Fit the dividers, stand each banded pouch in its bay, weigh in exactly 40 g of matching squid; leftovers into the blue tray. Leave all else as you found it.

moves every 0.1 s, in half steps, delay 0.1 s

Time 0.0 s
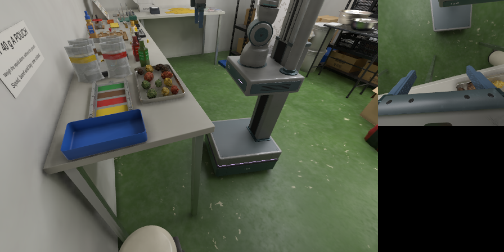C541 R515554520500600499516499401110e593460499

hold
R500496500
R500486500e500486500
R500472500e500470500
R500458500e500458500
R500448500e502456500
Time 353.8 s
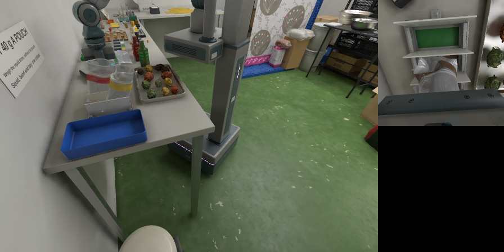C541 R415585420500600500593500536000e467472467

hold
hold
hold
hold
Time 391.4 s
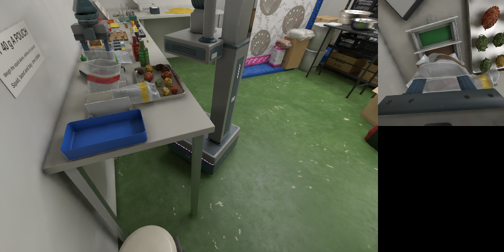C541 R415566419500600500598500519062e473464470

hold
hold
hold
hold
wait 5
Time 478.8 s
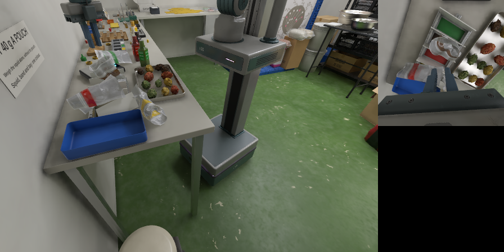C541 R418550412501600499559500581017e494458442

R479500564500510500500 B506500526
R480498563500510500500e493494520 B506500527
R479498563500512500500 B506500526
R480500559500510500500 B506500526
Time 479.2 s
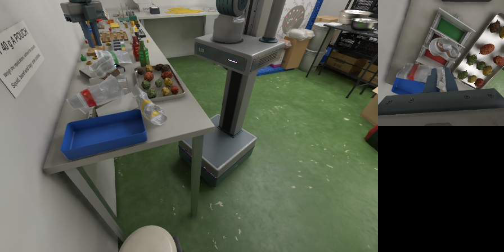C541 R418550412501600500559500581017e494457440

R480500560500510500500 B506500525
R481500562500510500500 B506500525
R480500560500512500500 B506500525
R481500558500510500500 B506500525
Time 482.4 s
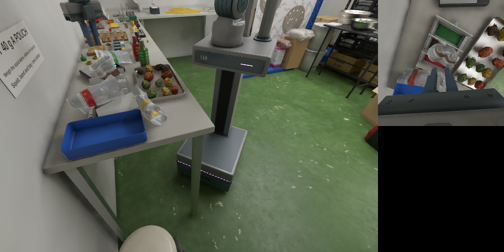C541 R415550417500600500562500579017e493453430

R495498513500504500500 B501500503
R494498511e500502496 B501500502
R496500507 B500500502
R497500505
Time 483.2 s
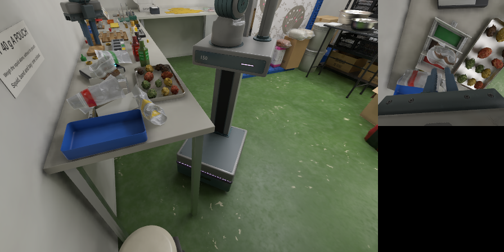C541 R415550418501600500563500578017e493453430

hold
R500500500 E493499
E475497
E447494
E416491
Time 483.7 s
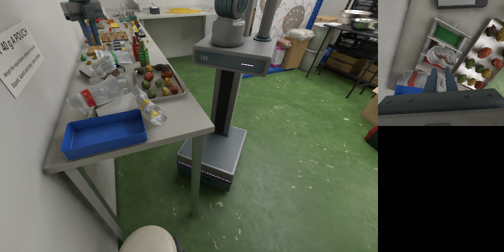C541 R415550419500600500563500578017e493453430

E386489
E361486
E342484
E331483
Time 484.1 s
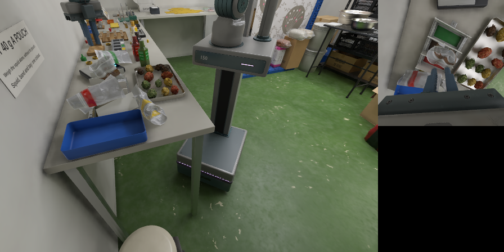C541 R415550419500600500563500578017e493453430

E327483
E332483
E345485
R502500499 E365486
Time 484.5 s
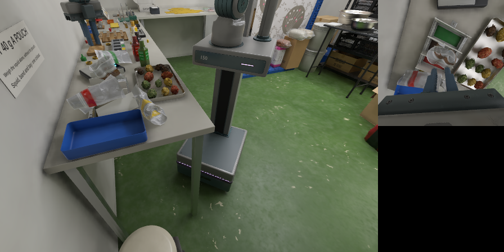C541 R415550419500600500563500578017e493453430

E392489
E423492
hold
hold
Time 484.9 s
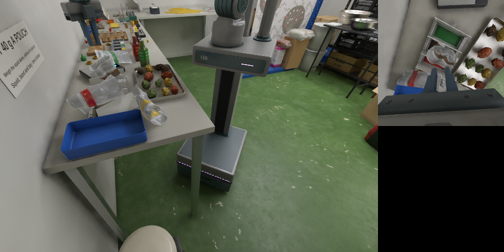C541 R415550418500600500563500578017e493453430

hold
hold
hold
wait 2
R498502489501514503540
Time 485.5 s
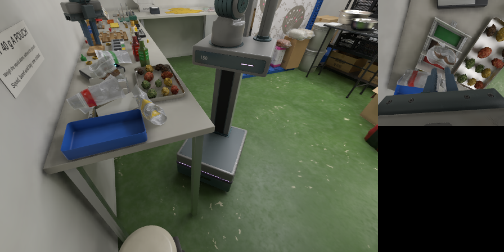C541 R415550418500600500563500578017e493453430

R496504475503530503540
R497504467503540503538
R500504466503540503500
R498504470503538503500
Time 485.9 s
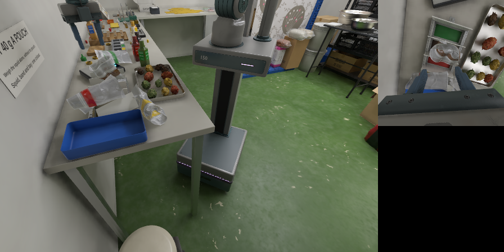C541 R414551414499600501578500563060e493454426

R498504470503538503500
R498504470503540503500
R498506470502540505500
R497504469504538506500
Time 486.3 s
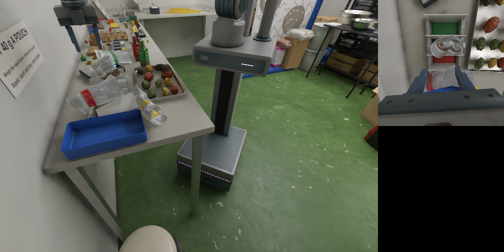C541 R414551407497600504592501539060e495457420

R498506470505538504500e509524463
R498504470503538503500e507526464
R499504468503538503500
R498504470502538505500
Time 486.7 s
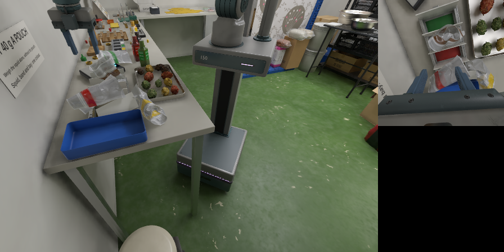C541 R414552401496600508599503513060e496462413

R498506470503538503500
R498504470503538503500
R498504470503538503500
R500504470502540505500
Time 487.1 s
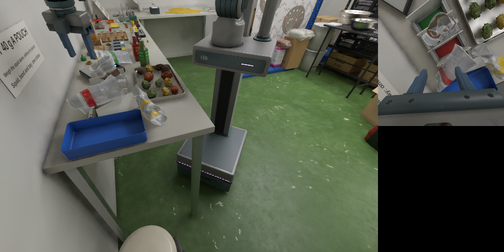C541 R413553395496599511599506486060e497467408

R501504468502540505500
R499506468505538504500
R499506468505538504500
R501506468503538503500
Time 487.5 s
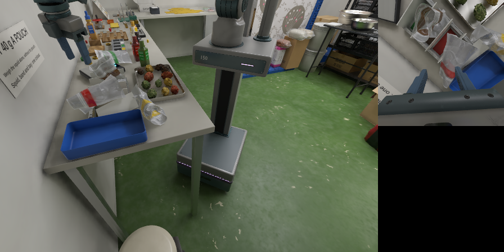C541 R413554389496599515591509460060e497473403

R500504470503538503500
R498504470503538503500
R498506471503540503500e491540484
R500504470502540505500
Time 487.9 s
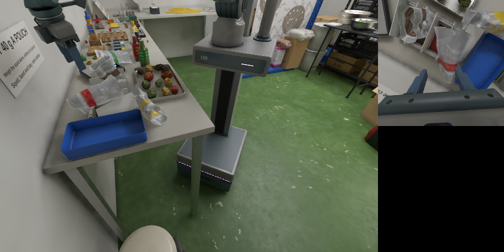C541 R413555382499598518576513437060e495479400

R500504470502538505500
R501504468503538503500
R500506472503536503500
R499502480501524503500
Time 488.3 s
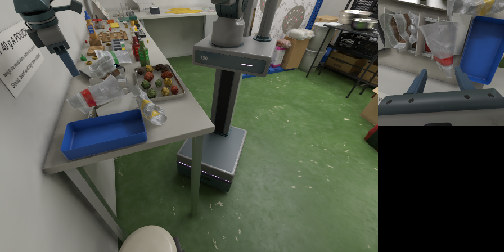C541 R413556376501598520556516419060e493487398

R500500494
hold
hold
R495520492506492507488
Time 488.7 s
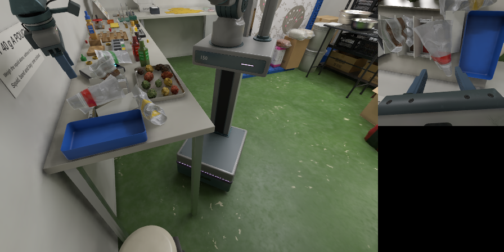C541 R413556374502598520549517415060e491489398

R489540483511484510500
R487554476516478514500
R485554477516478514500
R488550481514478514500
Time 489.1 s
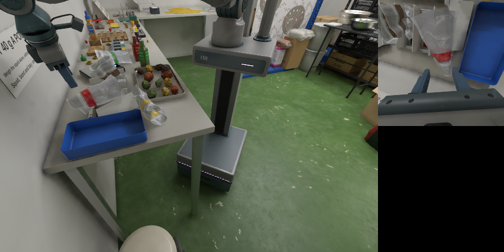C541 R410564371492596528557528423048e493495395

R489546483512482513500
R492528488507488509500
hold
hold
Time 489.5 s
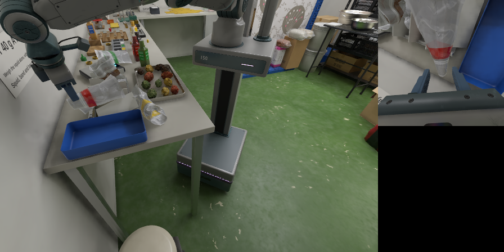C541 R408572368482592534562537431048e495502391

hold
hold
hold
R502500501
hold
